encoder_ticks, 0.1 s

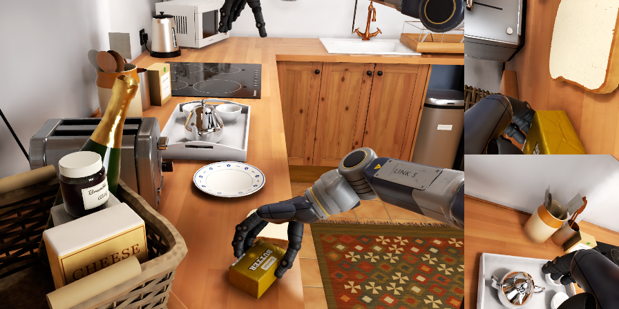R joints 44 101 -70 93 65 -102 76, 544 -233 361, 1 3 -100, 84 -54 -1, 96, tips 15 -12 123, 21 106 124, 4 106 125, -13 107 122, -28 104 102. L joints 57 57 -123 106 -9 -65 42, 480 201 27, 35 51 -79, -85 53 -4, 57, tips 15 -13 124, 21 -85 126, 4 -86 125, -13 -86 122, -27 -82 109. Torso joints 713. Camera 498 780 519, 6 -90 -43, -100 -7 1
2550,3198,1256,3107,2792,892,2911,96,15,-12,123,21,106,124,4,106,125,-13,107,122,-28,104,102,2701,2696,652,3252,1950,1307,2524,57,15,-13,124,21,-85,126,4,-86,125,-13,-86,122,-27,-82,109,713

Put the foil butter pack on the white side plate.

2551,3198,1257,3108,2792,891,2911,96,15,-12,123,21,106,124,4,106,125,-13,107,122,-28,104,102,2705,2735,657,3285,1981,1317,2510,42,16,-30,122,21,-78,125,4,-78,124,-12,-83,122,-27,-82,109,713
